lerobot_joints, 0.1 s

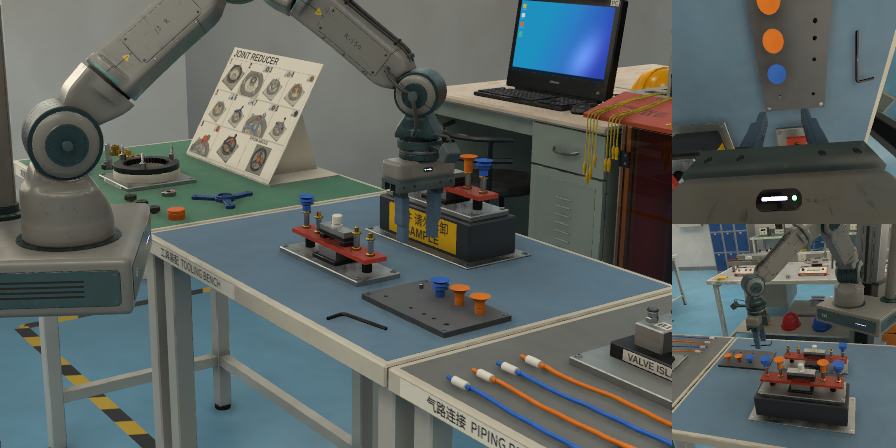R joints -16 43 -30 92 25 53 38, 615 -47 104, -1 -1 -100, -88 -48 1, 48. Torso joints 506. Base. Camera 357 -1750 591, 7 96 -27, 100 -8 0
{"j1.pos": -16.0, "j2.pos": 42.9, "j3.pos": -30.5, "j4.pos": 91.7, "j5.pos": 25.0, "j6.pos": 52.7, "j7.pos": 37.9, "grip.pos": 43, "t1.pos": 506.1, "forward.pos": 0.0, "left.pos": 0.0, "turn_left.pos": 0.0}

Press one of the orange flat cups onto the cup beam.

{"j1.pos": -9.0, "j2.pos": 48.7, "j3.pos": -29.5, "j4.pos": 82.2, "j5.pos": 25.4, "j6.pos": 56.0, "j7.pos": 34.7, "grip.pos": 43, "t1.pos": 506.1, "forward.pos": 0.0, "left.pos": 0.1, "turn_left.pos": 0.0}
